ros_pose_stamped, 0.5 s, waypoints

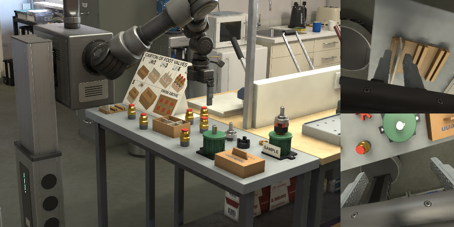R 419 -320 231, 0 0 -100, 0 -100 0, 110. L 378 428 49, 0 0 -100, 100 6 0, 22. Base. Camera -751 -1868 754, 53 80 -29, 83 -55 1
right_pose: {position: {x: 0.4194, y: -0.3198, z: 0.2311}, orientation: {x: -1.000, y: 0.000, z: 0.000, w: 0.000}}
right_gripper: {position: 0.1100}
left_pose: {position: {x: 0.3781, y: 0.4279, z: 0.0485}, orientation: {x: 0.684, y: 0.729, z: 0.000, w: 0.000}}
left_gripper: {position: 0.0219}
base: {forward: 0.0000, left: 0.0000, turn_left: 0.000}

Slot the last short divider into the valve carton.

right_pose: {position: {x: 0.4187, y: -0.3201, z: 0.2313}, orientation: {x: -1.000, y: 0.000, z: -0.001, w: 0.000}}
left_pose: {position: {x: 0.3782, y: 0.4279, z: 0.0487}, orientation: {x: 0.687, y: 0.726, z: 0.000, w: 0.002}}
left_gripper: {position: 0.0000}
